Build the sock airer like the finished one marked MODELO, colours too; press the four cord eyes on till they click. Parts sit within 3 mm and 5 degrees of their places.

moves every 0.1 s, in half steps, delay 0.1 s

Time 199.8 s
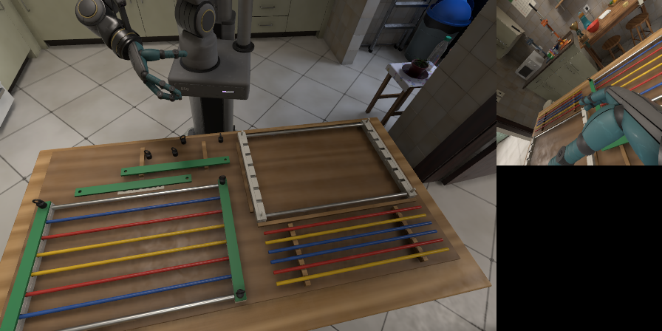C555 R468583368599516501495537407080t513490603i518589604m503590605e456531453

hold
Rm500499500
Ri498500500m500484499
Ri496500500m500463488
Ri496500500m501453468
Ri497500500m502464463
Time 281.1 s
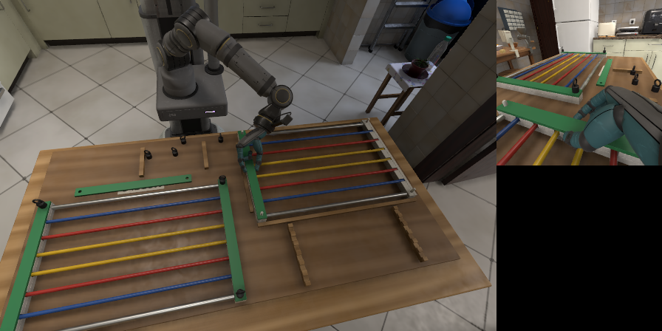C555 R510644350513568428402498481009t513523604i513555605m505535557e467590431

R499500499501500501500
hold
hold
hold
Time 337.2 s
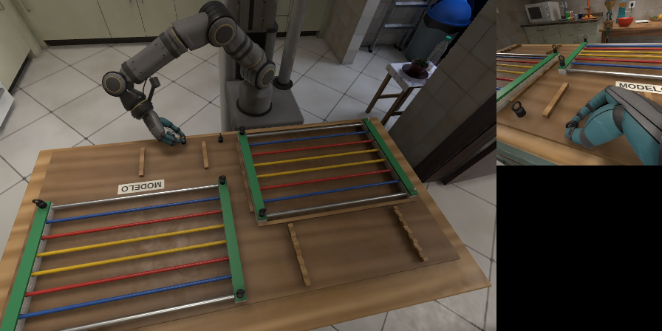C555 R457644377571568520515513402001t513529604i513548606m505536562e484583424

Rt500504500i501494499
Rt500504500
Rt500504500
Rt500504500i500499500
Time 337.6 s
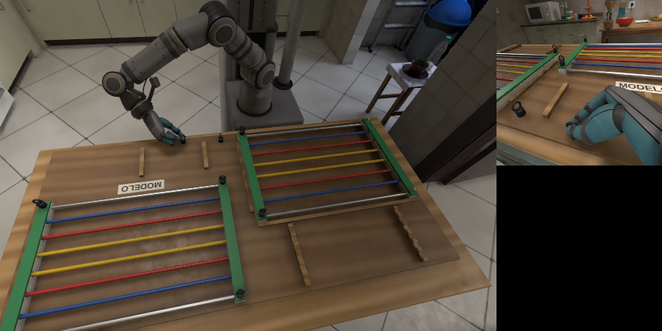C555 R457644377571568520515513402000t513532604i514543605m505536562e484583424

Rt500502499
Rt500503499i500496499m500500498
Rt500504499i501494498m500500497
R501488499
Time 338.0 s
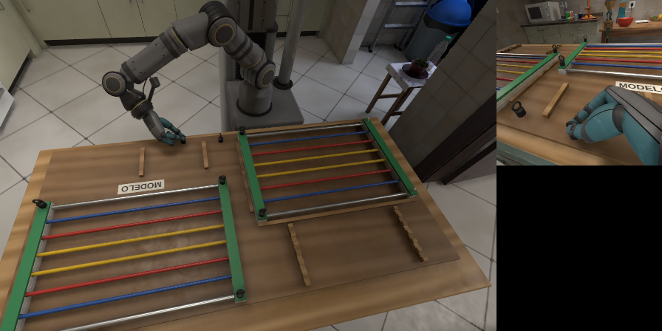C555 R457644377571568520515513402000t513534604i514543605m505536561e484583424

R501468499m500500498
R504440498m500500498
R511414497t501505498
R535406492
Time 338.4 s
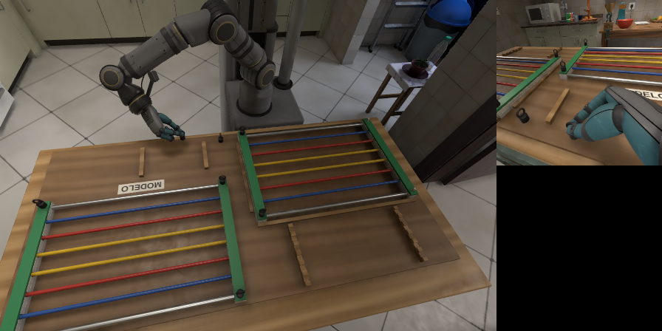C555 R458638376571568520515513402000t512534605i514542605m505537558e485582425

R566414483
R596438478499502499500
R615466472
R624486471
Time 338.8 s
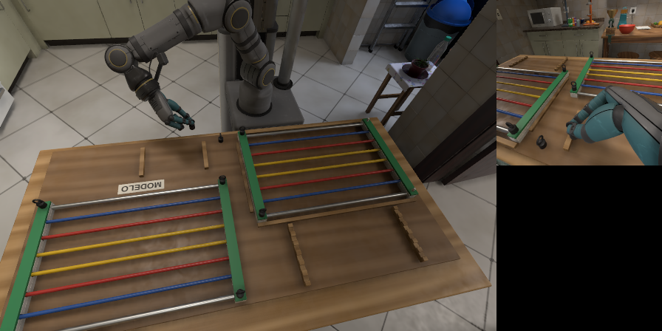C555 R469624374571568519514513402000t513534604i514542605m505537558e493575430

R628496470
R628500470500502500500
R628500470
R627500468
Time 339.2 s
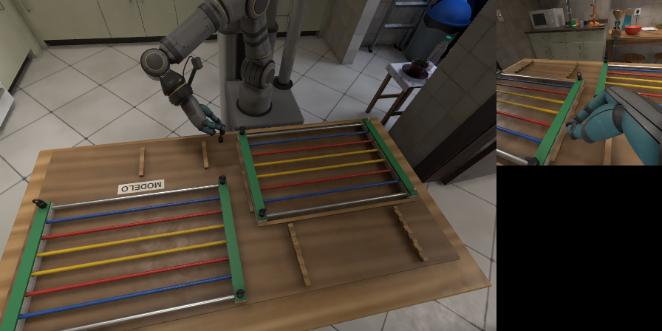C555 R491623368571568518513512402000t513534604i514542605m505537558e505570437

R627498468500502500500
R627500468
R628500470500502500500
R628500470
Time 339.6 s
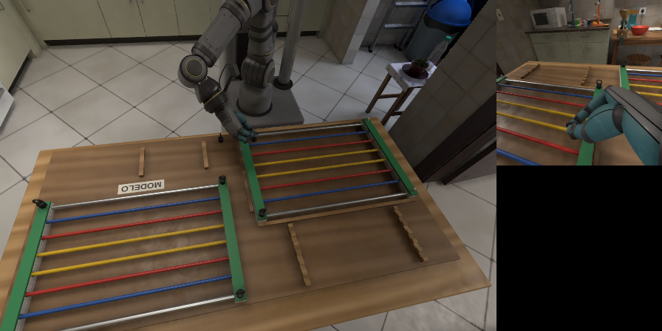C555 R514623363571568518512513402000t513534604i514542605m505537558e513568444

R628498470500502500500
R627498468
R627500468500504500500
R627500468
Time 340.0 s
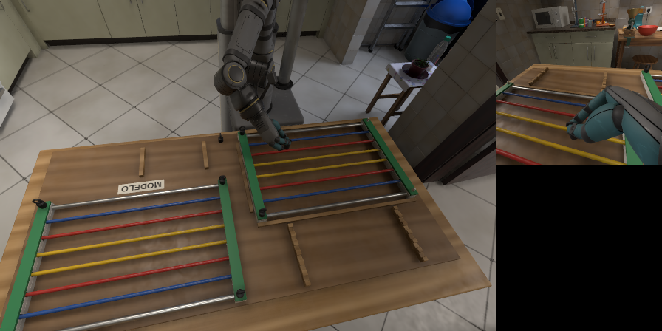C555 R536623357571568517512513402000t513534604i514542605m505537558e516568447

R627500471
R627500471
R628500470499502499500
R627498468
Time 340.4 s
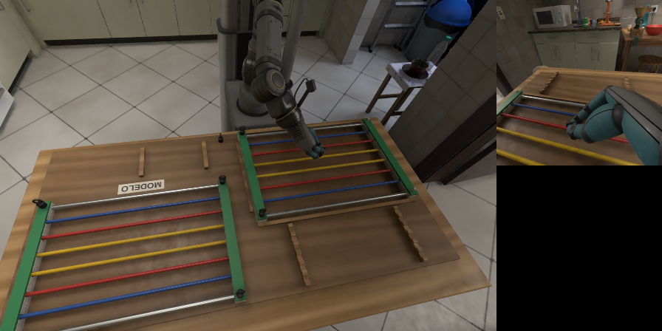C555 R558623352571568517510513401000t513534604i514542605m505537558e518568446

R627498468
R627498468500502500500
R627500468
R627500468500504497500
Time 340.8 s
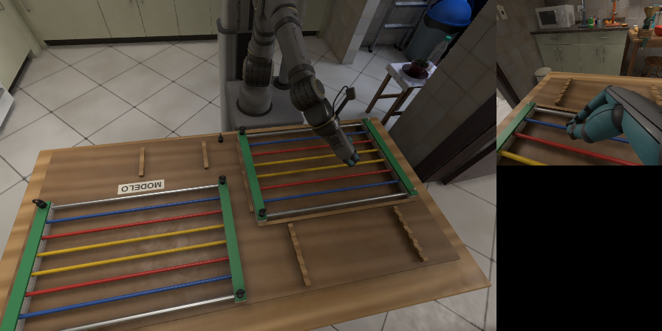C555 R580623347571568516510513401000t513534604i514542605m505537558e519569438

R627500468497502494500
R627500468496502493500
R627500468496500493500
R622510470
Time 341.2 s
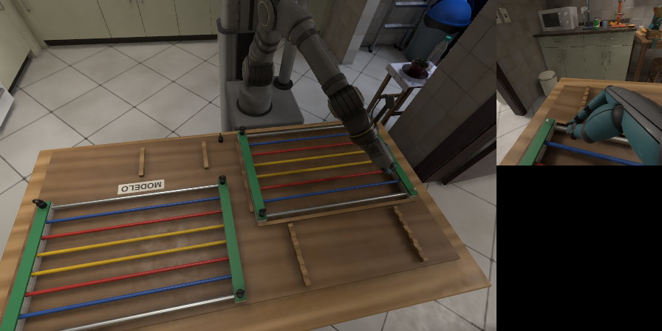C555 R602623341573567515509512401000t513534604i514542605m505537558e523572427

R615524469497500497500
R591542474499502501500
R556556484503504506500
R524552492504506507500
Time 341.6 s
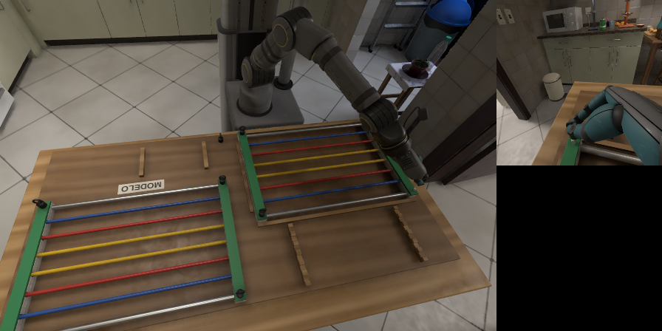C555 R621628337574566514509511401000t513534604i514542605m505537558e534579417

R506532497
hold
R497504497499500501500
hold
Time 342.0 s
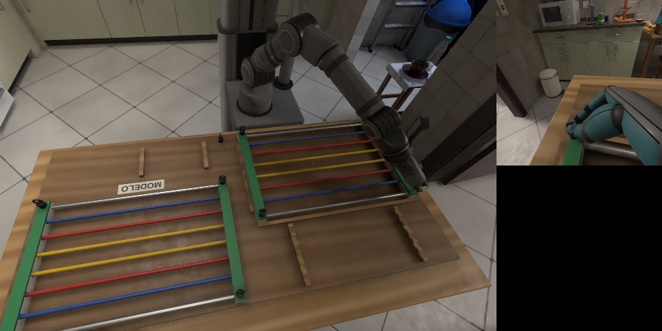C555 R623633336572568514507513401000t513534604i514542605m505537558e538582415

hold
R497502497
R496506496500502497500
R496512496
R497516497
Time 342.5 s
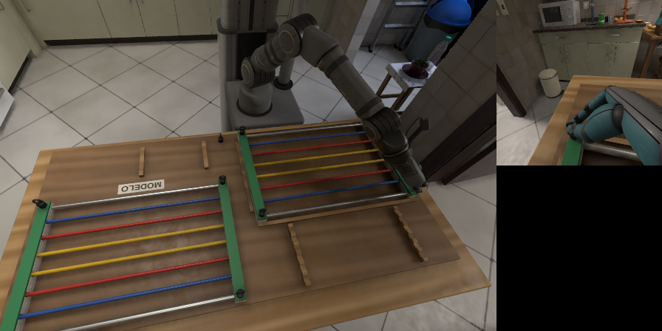C555 R623634336572568514507513401000t513534604i514542605m505537558e538582415

R500516500
R500516500
R497514500
R497514500501498501500
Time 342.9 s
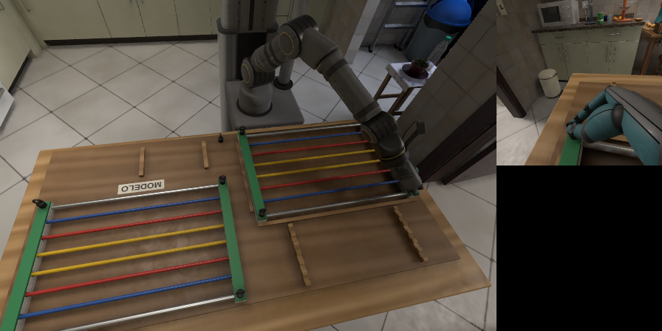C555 R623637335573567513506513401000t513534604i514542605m505537558e538583414

hold
hold
hold
R500504500500504500500
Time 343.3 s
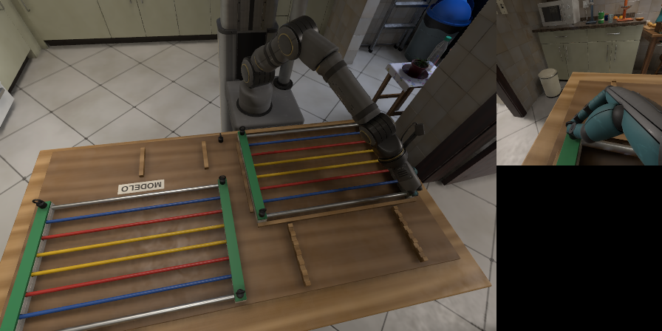C555 R623638335573567514507513401000t513534604i515541605m505537558e537583413

R500500500500506500500
R497512503501506501500
R496526504504502504500
R494536506506500506500
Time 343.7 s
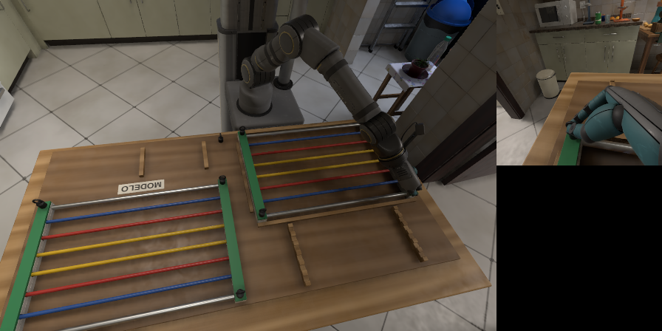C555 R623638335573567511504513401000t513534604i515541605m505537558e538583414

R494542506507498507500
R494544506
R497538506
R499522504503498503500
R500502497500500500500
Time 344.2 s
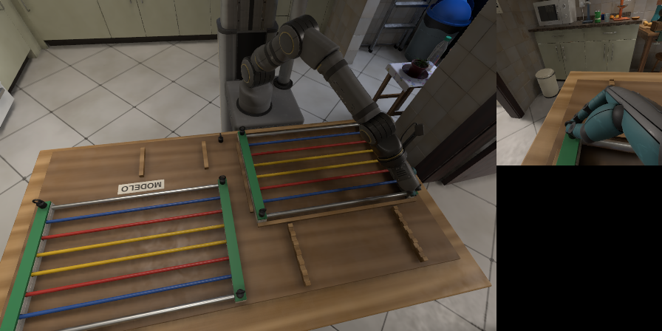C555 R623638335573567512504513401000t514533604i516540605m505537558e538583414

hold
hold
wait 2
R499498499
R499492499
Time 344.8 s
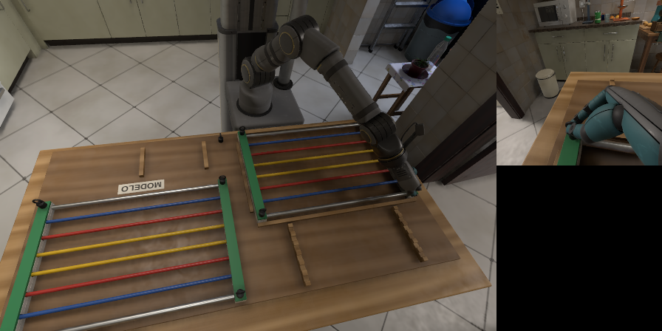C555 R623638335573567512504513401000t514533604i515540605m505537558e538583414

hold
hold
hold
hold
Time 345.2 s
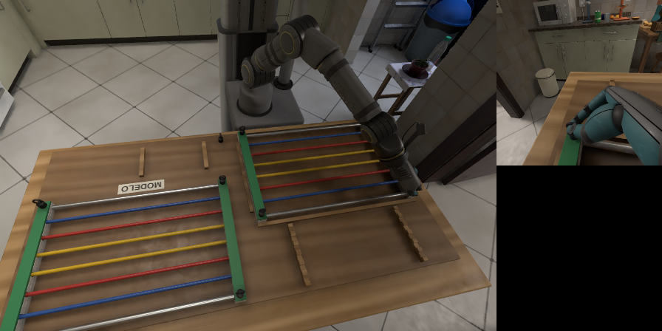C555 R623638335573567512504514401000t512533604i514541605m505537558e538583414

R499492501
R499490501
hold
hold
hold
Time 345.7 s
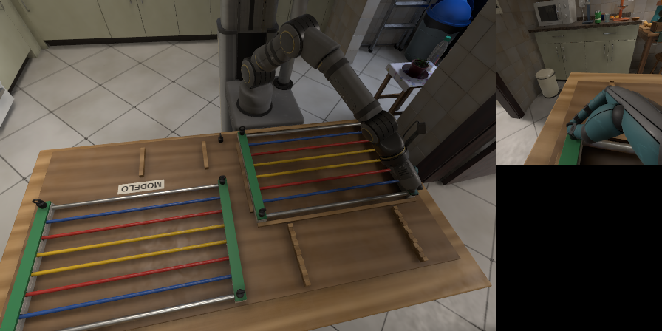C555 R623637335573567512504513401000t512534604i514542605m505537558e538582415

R499500499t502503499i500497499
R499504499t501501500i500499500
R499506499t500499500i500501500
R497504500t500499500i500501500
Rt500498500i500502500
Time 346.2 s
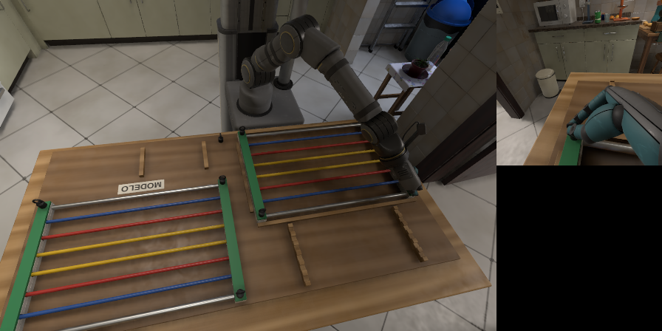C555 R623637335573567512504513401000t512533605i514542605m505537558e538583414

R499496501t501498500i500503500
R499478501t501494500i499509500m500500501
R499460501t501490500i499517499m500500503
R497442500t500492500
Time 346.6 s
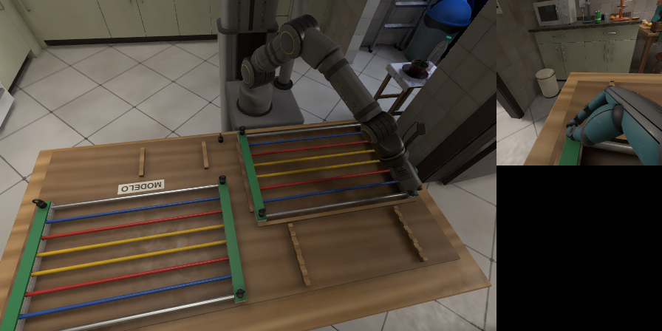C555 R623637335573567512504513401000t512530605i514544606m505537558e538582415

R497440500t500495500i499509500
R499454499i499502501m500500502
hold
hold
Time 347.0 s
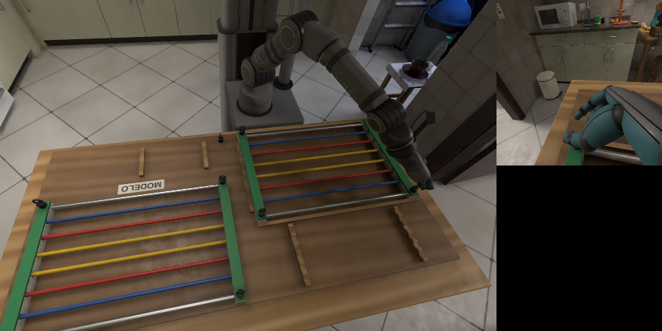C555 R623627335573567512504513401012t512522605i513558605m505536561e538581417

hold
R497500500
hold
B494505500
B484515500
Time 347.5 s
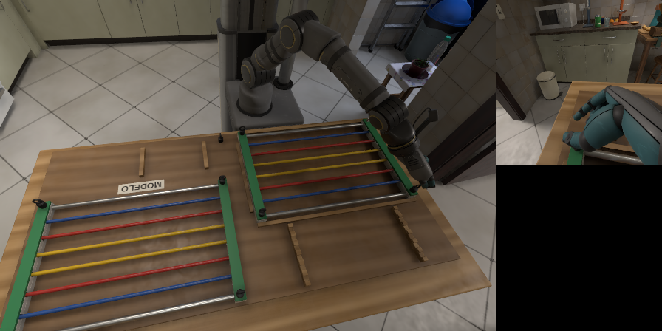C555 R623627335573567512504513401012t512522605i513557606m505536562e538581417

B474525500
B465533499
B459538499
B456540499
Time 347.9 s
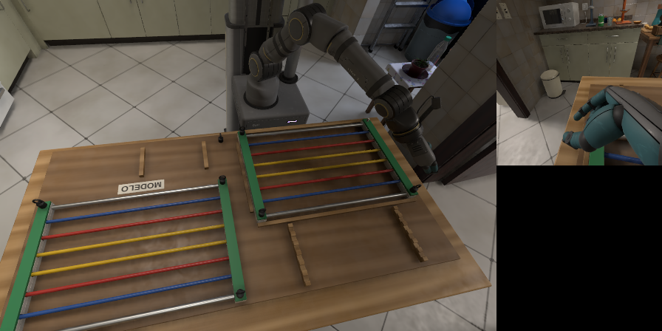C555 R631627349573567512504514401012t512522605i513557606m505536562e545581429

B457539500
B462536500
B469530500
B478521500
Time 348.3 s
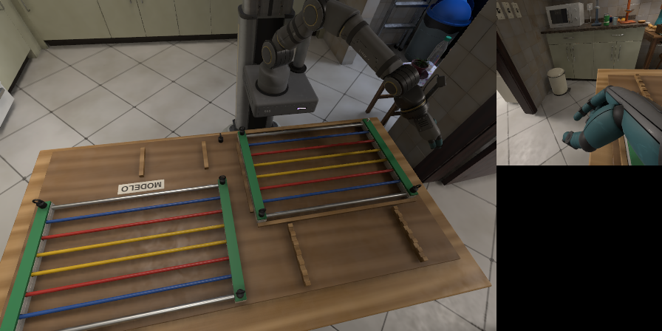C555 R644626370573567512504513401012t512522605i513557606m505536562e558581449

B489510500
hold
hold
hold
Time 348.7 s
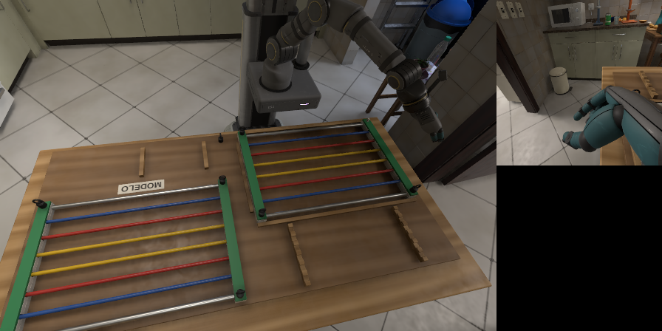C555 R647627374573567512504513401012t512522605i513557606m505536562e563581456

hold
hold
hold
R482492502
R460484504500502500500
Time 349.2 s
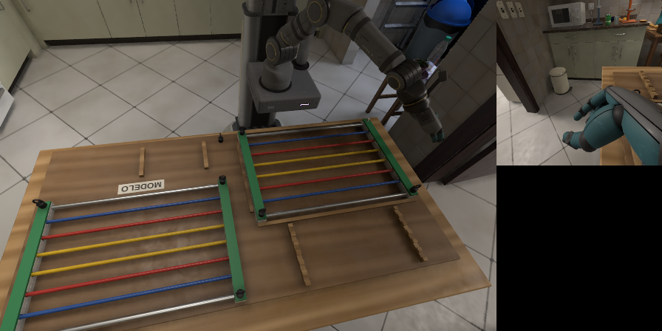C555 R647627374573567512504513401012t512522605i513557606m505536562e563581456

R427484505500506500500
R403490507500512500500
R381496509501516501500
R372500510502520504500
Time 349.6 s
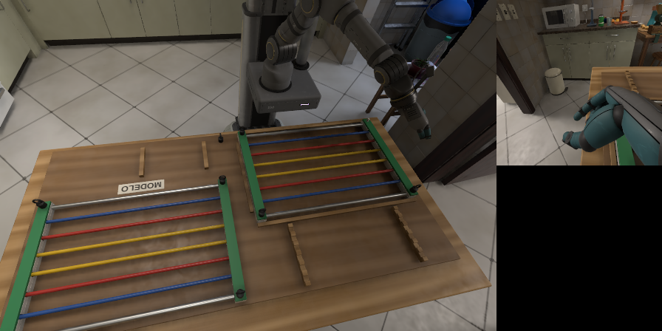C555 R634625375574567508499513401012t512522605i513557606m505536562e557576460

R367502512503522506500
R367502512502524504500
R367502512503524503500
R366502511501524501500
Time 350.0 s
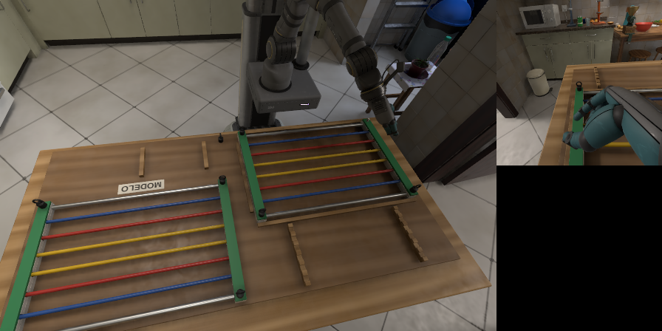C555 R612625377573569499486514402012t512522605i513557606m505536562e548571471

R367504509501522501500
R367504509501522501500
R367504509501520501500
R367504512500520500500
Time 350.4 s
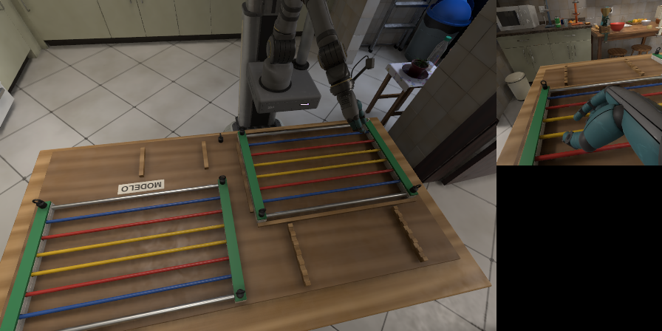C555 R589625379572569490472514405012t512522605i513557606m505536562e544568481

R367504512500520500500
R369504510500520500500
R367504509499518499500
R367504509497516497500
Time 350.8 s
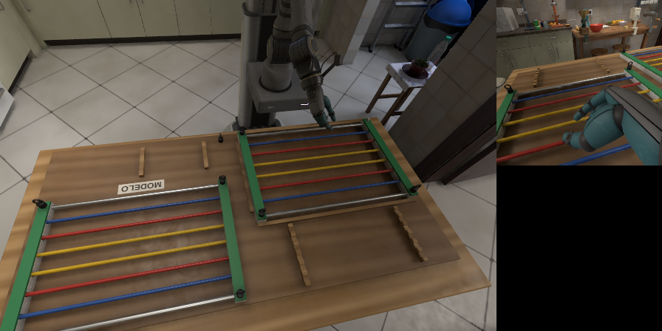C555 R566626381570569481461514409012t512522605i513557606m505536562e541567488

R369502510497518497500
R369504510499520499500
R369504510500520500500
R369504510500520500500
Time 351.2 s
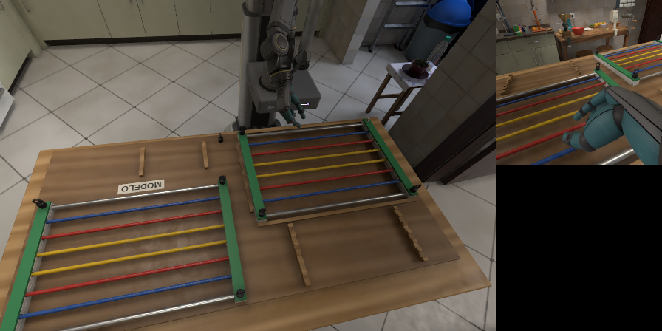C555 R543626382569567472452513413012t512522605i513557606m505536562e539567491

R369504510500520500500
R367504509501522501500
R367504509501522501500
R369504510501522501500
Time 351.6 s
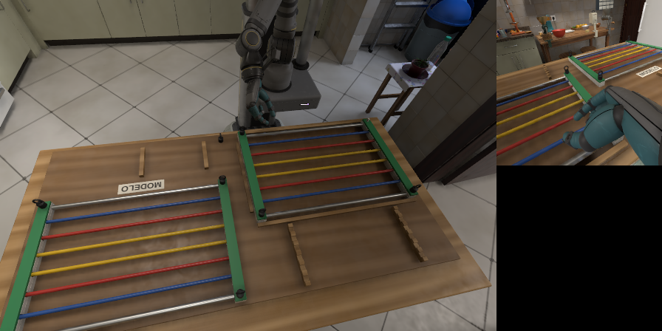C555 R520627384565567464441514420012t512522605i513557606m505536562e538567489

R370504509499522501500
R372508510499522501500
R379524509500520500500
R393542508500520500500
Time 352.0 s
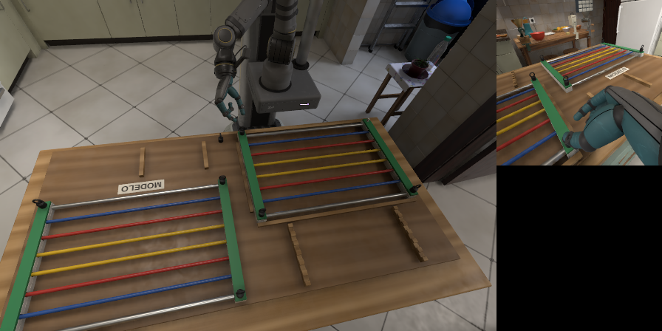C555 R497628386559567456432513428012t512522605i513557606m505536562e536568483

R427558505500516500500
R460562504501512501500
R486546500
R497524500500504500500
